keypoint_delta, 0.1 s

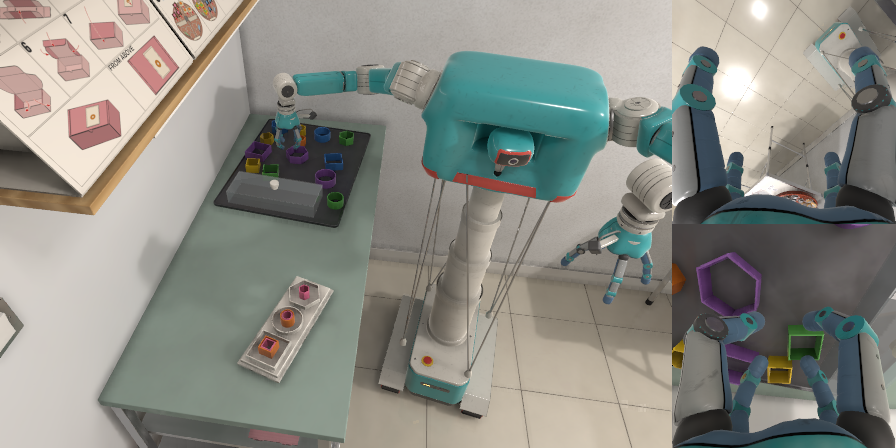R -157 955 1401, 0 100 -1, -67 0 -74, 49, tips 0 -31 123, 31 0 123, 0 31 123, -31 0 123. L 534 705 605, 0 100 0, -95 0 31, 126, tips 0 73 123, 73 0 123, 0 -73 123, -73 0 123. Base. Camera 1929, 1 69 72, 100 -1 0

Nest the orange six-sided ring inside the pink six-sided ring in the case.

R510504550507499499493499500t500500500i500500500m500500500r500500500 L500500500
